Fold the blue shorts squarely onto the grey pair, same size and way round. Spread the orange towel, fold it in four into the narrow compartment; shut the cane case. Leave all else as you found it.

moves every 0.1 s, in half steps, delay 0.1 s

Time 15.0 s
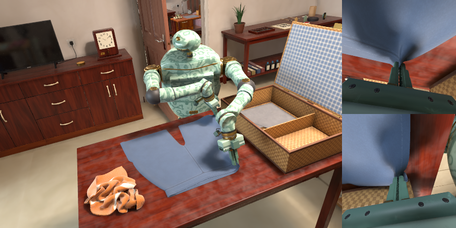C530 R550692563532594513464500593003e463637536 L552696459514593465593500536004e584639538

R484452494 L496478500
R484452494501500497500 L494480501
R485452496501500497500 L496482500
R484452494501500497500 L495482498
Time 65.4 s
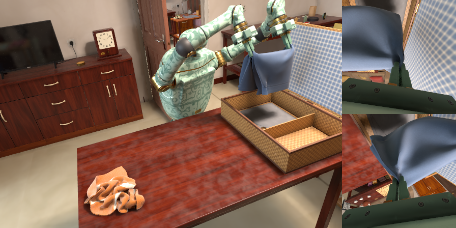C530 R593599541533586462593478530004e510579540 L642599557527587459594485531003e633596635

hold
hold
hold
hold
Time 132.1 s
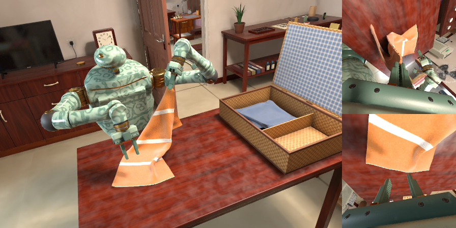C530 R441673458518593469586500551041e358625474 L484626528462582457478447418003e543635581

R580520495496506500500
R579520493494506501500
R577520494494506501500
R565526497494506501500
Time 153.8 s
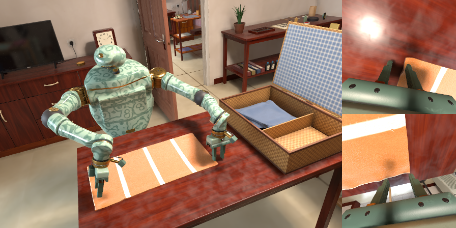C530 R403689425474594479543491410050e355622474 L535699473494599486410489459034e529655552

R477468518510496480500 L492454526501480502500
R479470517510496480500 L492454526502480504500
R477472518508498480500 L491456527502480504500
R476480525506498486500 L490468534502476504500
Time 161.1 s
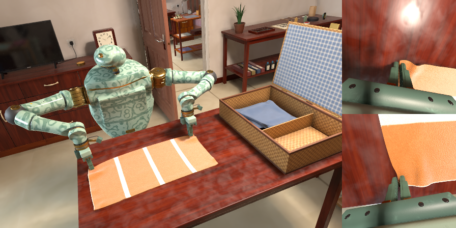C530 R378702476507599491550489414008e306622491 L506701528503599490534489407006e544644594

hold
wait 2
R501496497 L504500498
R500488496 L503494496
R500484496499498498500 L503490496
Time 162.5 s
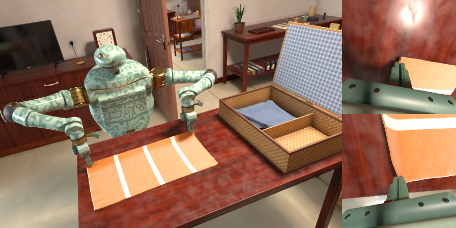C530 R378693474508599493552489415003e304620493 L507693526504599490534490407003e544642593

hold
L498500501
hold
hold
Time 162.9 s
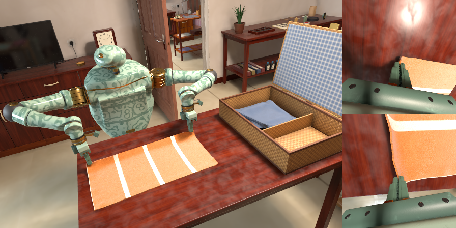C530 R378693474509599492553489416003e304620493 L507693526504599490534490407003e544641593

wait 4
R503482492 L505482491499498503500
R506466484501500497500 L507466483496498506500
R508462480502500495500 L508462480496500506500
R508462480 L508462480496498506500
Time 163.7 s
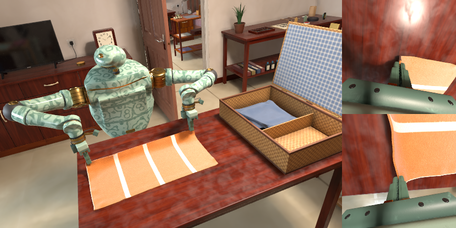C530 R379689472510599493552489416003e304618493 L508689524501599489535489407003e544640592

R507462481501500497500 L508462480497498508500
R508464480500500496500 L510464480497498508500
R509468473501502497500 L512468474
R511470468 L513472467500500500500
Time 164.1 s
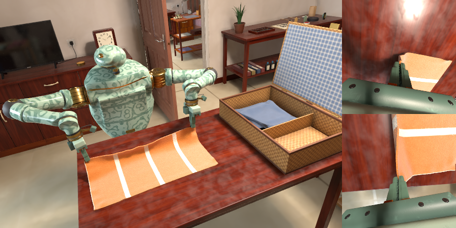C530 R381681468513599494552488415003e304616494 L510681519496599487537490408003e544638591

R512472465502502499500 L512474465
R514474464502504499500 L513472467503500501500
R513474467 L513472467
R513474467501502502500 L515476466
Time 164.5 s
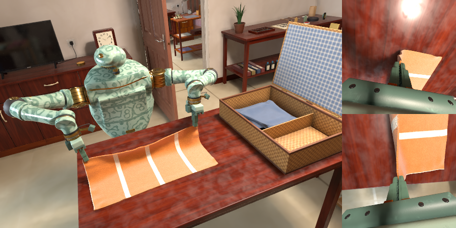C530 R383675460514599495550489414003e309612491 L512675512495599488537491407003e544637584

R513480463501502502500 L514482464500500500500
R515490462501504502500 L516490464502500499500
R515494462 L516494464503500501500
R513494463502502499500 L514494464503500501500
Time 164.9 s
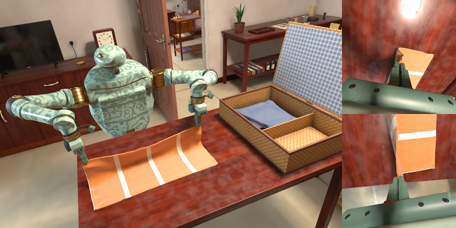C530 R387671452512599497548491413003e315610488 L516671504495599490537492407003e542635576

R513494463503502501500 L513494463
R513496463503504501500 L515494462502500499500
R514502464503504501500 L516502464503500501500
R514510464 L513512467
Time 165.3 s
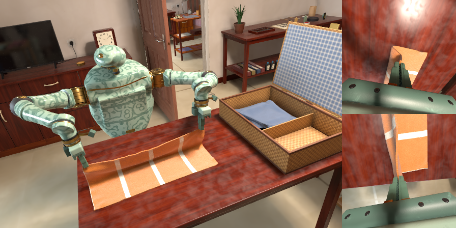C530 R390670444512599499547494412003e322609485 L519670495494599492536495407003e540634568

R513516467501502502500 L514518469502500499500
R513516467503502501500 L514516469503500501500
R512516465503502501500 L513516467503500501500
R512516465503502501500 L513518467
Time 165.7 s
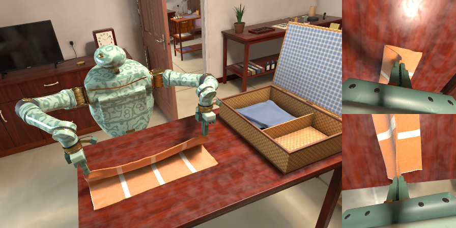C530 R393673436511599501546496411003e330612481 L522673488493600495536498407003e537636561

R513516467501504502500 L513518467503500501500
R511516468501504502500 L514516469
R510520471 L511518472
R510524475503502501500 L508524476502500499500
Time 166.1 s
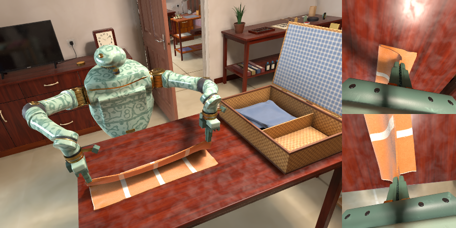C530 R396677429510599504544499410003e338615478 L525677480492600497536500407003e533638553

R509524478 L507526479
R508524476501502502500 L509524478502500499500
R508524476 L510524480
R509524478501502502500 L509526478501500502500
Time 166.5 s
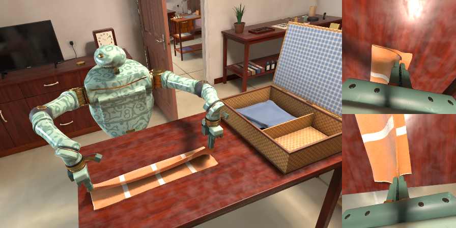C530 R398683423509599506543501410003e345620475 L527683475491600499536502407003e528640547

R509524478501504502500 L509524478
R509524478 L509522478502500499500
R507522481500502500500 L507522483
R504520485501504502500e531532496 L505522487
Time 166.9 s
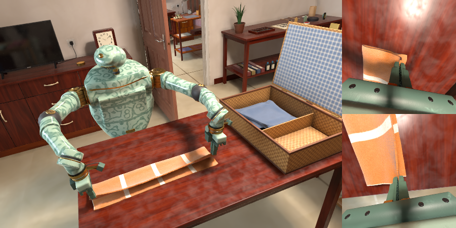C530 R400689418509599507541503409003e354625474 L529689469490600500536504407003e523642541

R505520487501504502500e532534498 L504520489500500500500
R506522488e533528500 L504520489
R506520488500502500500e538528500 L504520489502500499500
R504518489501504502500e539526503 L505518491
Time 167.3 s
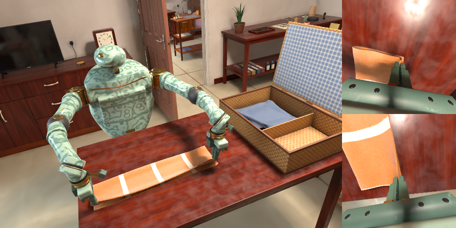C530 R402694415508599508540504408003e361632474 L530694466490599501536504407003e518643537

R502512495 L504510494500500500500
hold
hold
L499498503
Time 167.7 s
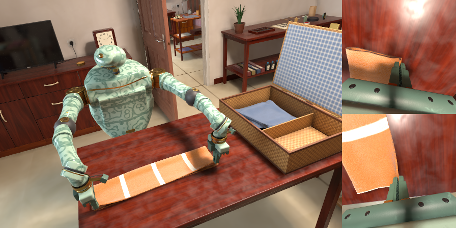C530 R402697414508599508538505408003e366635474 L531697465490599501536505407003e514643534

hold
hold
hold
R497502504 L499502503
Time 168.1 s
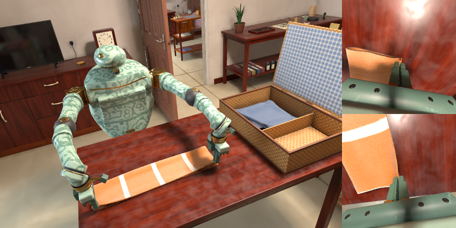C530 R402697414508599508538505408003e366635474 L531697465490599501536505407003e515643534

R498506505 L499506503
R498508505502500499500 L499506503
R500508504502500499528 L500506504500500500527
hold
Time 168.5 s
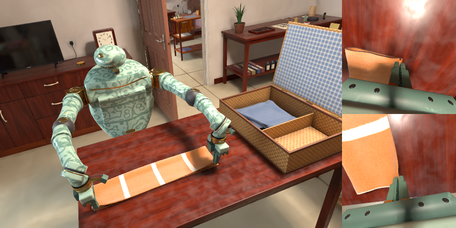C530 R402699414508599509538505408003e364636474 L530698465490599501536505407003e515644534

hold
R498498501
R498494501498500501504 L498494501500500500505
R495476504495496498500 L497476504496496497500
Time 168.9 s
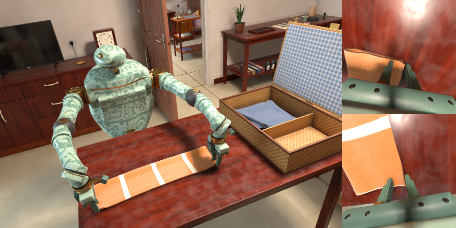C530 R402699414508599509538505408031e365636474 L531699465490599501536505407030e515645535

R493456508491492495506 L498456505492492497505
R491444509488490494500 L497448508489490496500
R491448509489488496500 L496450511489488496503
R482462509492482497500 L493458523496482500500
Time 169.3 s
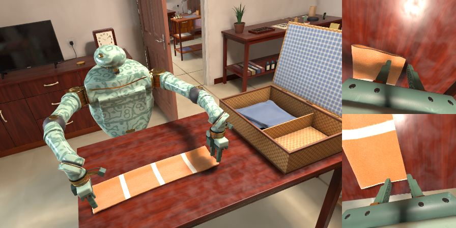C530 R401691415510599503543498410041e354630473 L530691466492600496541499409040e522643540

R469474508493474499505 L490466538499476503503
R464478508495470498500 L487470546499472503500
R465480510496468500503 L488470548499470503503
R464480508494468501500 L488470548500470504500
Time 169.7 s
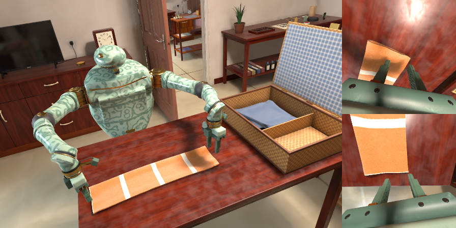C530 R395685416511599499558492419046e343626474 L528683473494599492556496417046e530641550

R464480508494468501503 L487470546500470504500
R464478508496468500500 L487472546502470504500
R464480508496470500503e465490510 L488472548502470504505
R464480508494470501500 L489470547499470503500
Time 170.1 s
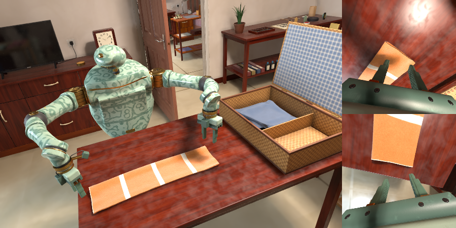C530 R387680418512599497577489437052e334625476 L526677483494599490573497432049e536638560

R465480510494470501500 L489470545499470503503
R465480510494470501500 L487470546502470504500
R464480508494470501505 L487472546502470504503
R464480508496468500500 L487472546500470504500
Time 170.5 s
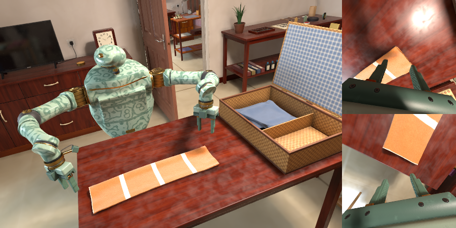C530 R379676420512599495589487457055e326624479 L523670494495599488587498451057e540633570

R468482507496472500500 L490472543500474504500
R480488505496484500500 L493482528501484502500
R493496503500494500500
hold
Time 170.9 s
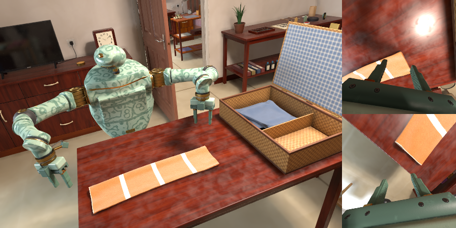C530 R373672421514599494596485475060e320624481 L521665502496599486595500468060e542630578

R500500500500500500500
hold
hold
hold
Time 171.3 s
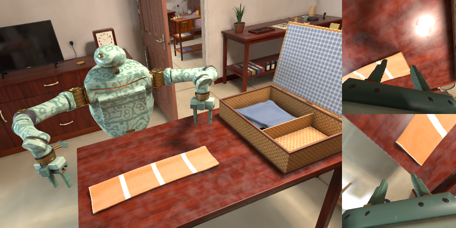C530 R373673421514599494596485476060e320624481 L521665502496599487595500468060e542630577

B500503500
B500514500
B500529500
B500541500
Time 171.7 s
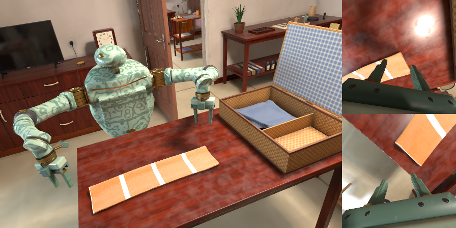C530 R374673422514599494596485476060e323624482 L523665503496599487595500468060e545630578

B500549500
B500552500
B500549500
B500541500
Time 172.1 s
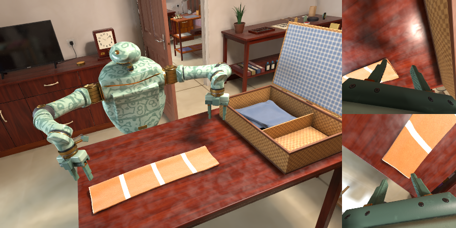C530 R394673429514599494596485476060e342624490 L543665510496599487595500468060e564630586

B500529500
B500514500
hold
hold
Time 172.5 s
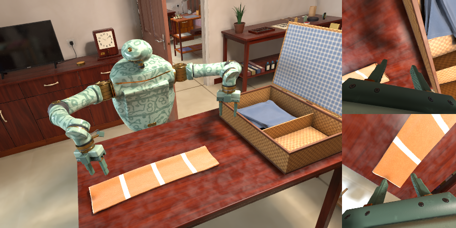C530 R407672434513599494596486476060e354624494 L555666515495599487595500468060e576630590

hold
hold
R494510496501488502500 L494496505501488502500
R485524492501476502500 L487494511501478502500
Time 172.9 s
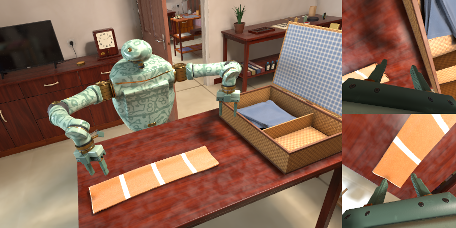C530 R407673434514599494596485476060e354624494 L555665515496599487595500468060e576630590

R484530490499472503500 L484492512502474504500
R486528489499470503500 L484492512500474504500
R486526489499470503500 L486492513500474504500
R484526490500472504503 L486494513502474504500
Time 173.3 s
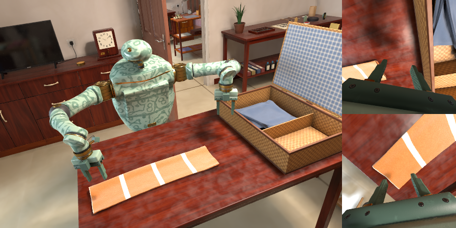C530 R403679432513599497599487496060e355628493 L552664517496599487599502486060e576628592

R484528490500472504500 L486494511502474504500
R486528489499472503500 L486492511502474504500
R483526488499472503500 L486492511502474504500
R483526488499472503500 L486492511500474504500
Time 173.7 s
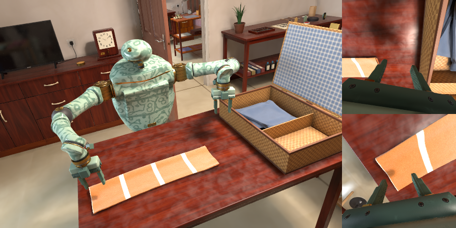C530 R400685429511599500598489518063e357632492 L549663520496599487600505506060e576627593

R486526489499472503500 L486494513500474504500
R487524491500474504500 L488494512502476504500
R491516495501484502500 L492494506501486502500
hold
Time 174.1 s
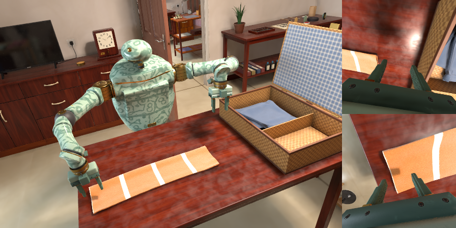C530 R397691427508600503592491539063e360635491 L546661522496599487596508526060e576625595

hold
L499500503
hold
hold
R501510502
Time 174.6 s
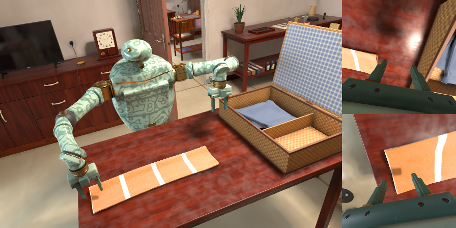C530 R396692427508600503591491541063e360636491 L546661522496599487596508528060e576625595

R501522502500500500497
R502528504
R502526504
R502518504
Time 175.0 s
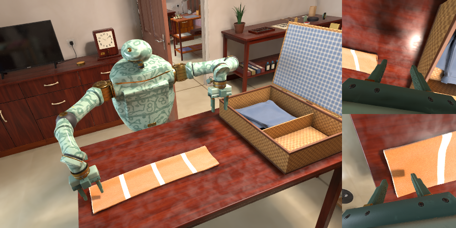C530 R397696427508600504591491541060e361638491 L546661522496599487596508528060e576625595

R501512502
R500510500
R498510501
R499510503
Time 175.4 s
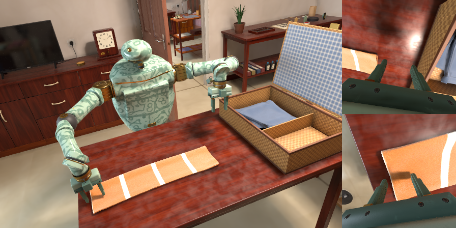C530 R397700427508600503591491541060e361640491 L546661522496599487596508528060e576625595

R499510503
hold
R500500500
hold
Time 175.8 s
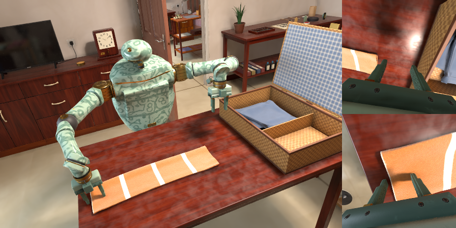C530 R397702427508600504591491541060e360641491 L546661522496599487596508528060e576625595

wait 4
R501498502
hold
hold
hold
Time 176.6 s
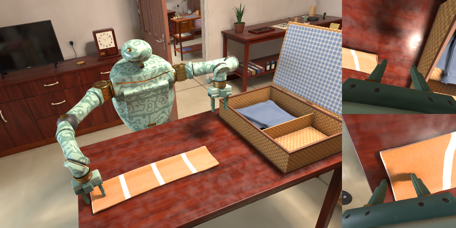C530 R397702427508600503591491541060e361641491 L546661522496599487596508528060e576625595

R498502501
R498504501
hold
hold
R500502500
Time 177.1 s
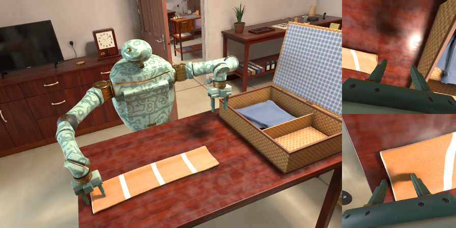C530 R397703427508600503591491540060e361641491 L546661522496599487596508528060e576625595

R500504500498500501492
R504502503500500500500
R504500505501500497492
R507500505
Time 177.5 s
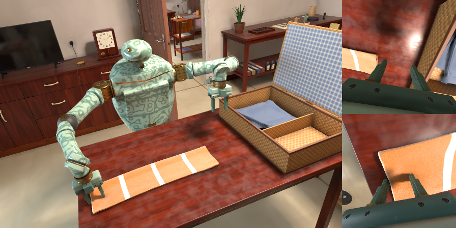C530 R398703428509600503591490541044e361641491 L546661523496599487596508528060e576625595

R507502505501500497492
R509500505503500496500
R509500505502500495492
R509502505502500495500
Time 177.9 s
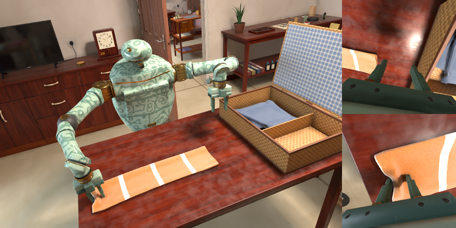C530 R399703428512599505591488540028e361641491 L546661523496599487596508528060e576625595

R509500505502500495492
R509500505502500495500
R509502505504500494491
R509500505503500492500
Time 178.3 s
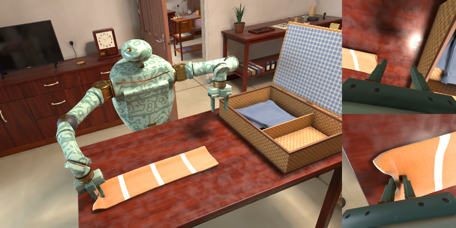C530 R401703429516599506590483540014e360642491 L546661523496599487596508528060e576625595

R507500505502500495493
R507500505501500497500
R507504505502500499495
R506504504502498499495
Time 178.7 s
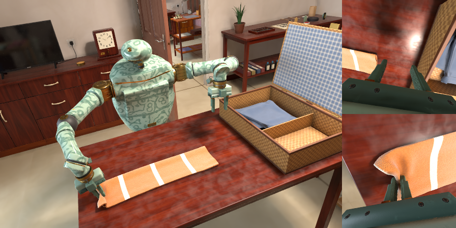C530 R403702430519598507589480540009e360642491 L546661523496599487596508528060e576625595

R505506502500498500495
R504508503500500500500
hold
hold
R502492504
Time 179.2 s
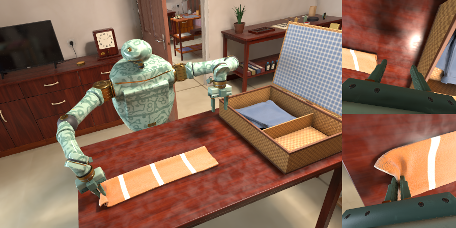C530 R404701430520598507589479540008e360642491 L546661523496599487596508528060e576625595

R504474505501500502500
R504462505499500503500
R504452505499500503500e498470501
R507448505499500503500
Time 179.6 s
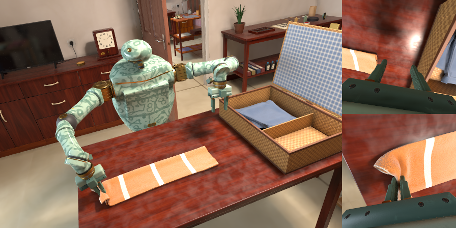C530 R404696430518598507590480540008e360640491 L546661522496599487596508528060e576625595

R510446506499500503500
R512444507500500504500
R518440509500500504500
R521440512500500504500
